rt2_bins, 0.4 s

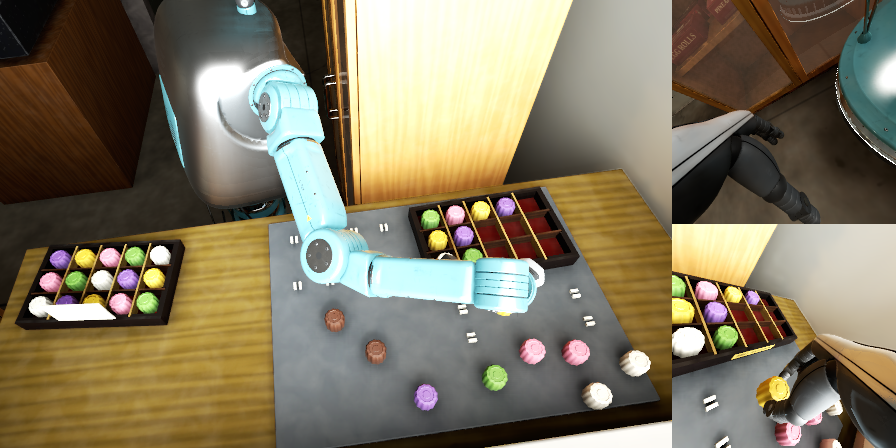R 315 -696 924, -1 0 -100, 98 20 -1, 21, tips 15 21 124, 15 70 126, 7 44 67. L 40 350 362, -34 0 -94, -94 0 34, 96, tips 15 12 123, 21 -106 124, 4 -106 125. Base. Camera -64 -896 1642, 20 55 -81, 91 -42 -6

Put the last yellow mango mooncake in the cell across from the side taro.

0 193 171 127 128 128 164 240 128 128 128 128 128 128 128 128 128 128 128 128 128 128 128 0 128 128 128 128 128 128 128 128 128 128 128 128
